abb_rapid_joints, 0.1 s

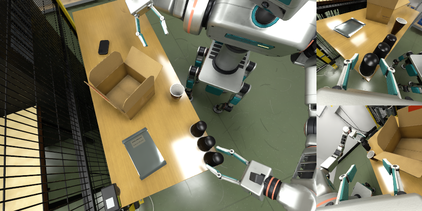R joints -24 60 103 134 -69 91 -20, 418 -386 241, 54 68 -50, 51 -73 -45, 94. L joints 109 16 -48 56 -114 111 -102, 766 38 75, -17 -75 -63, -97 22 0, 76. Torso joints 80. Camera 881 -150 721, -34 -18 -92, -41 91 -3
T_ROB_R: MoveAbsJ [-23.6,60.1,103.1,134.1,-69.0,90.7,-20.4], vmax, fine, tool0;
T_ROB_R: g_MoveTo 93.9;
T_ROB_L: MoveAbsJ [108.5,15.6,-48.1,55.7,-113.6,111.4,-101.8], vmax, fine, tool0;
T_ROB_L: g_MoveTo 75.9;
Set_torso [80.3];

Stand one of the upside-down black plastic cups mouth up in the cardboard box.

T_ROB_R: MoveAbsJ [-23.6,60.1,103.0,134.1,-69.0,90.6,-20.4], vmax, fine, tool0;
T_ROB_L: MoveAbsJ [108.5,15.6,-48.1,55.7,-113.6,111.3,-101.9], vmax, fine, tool0;
T_ROB_L: g_MoveTo 51.8;
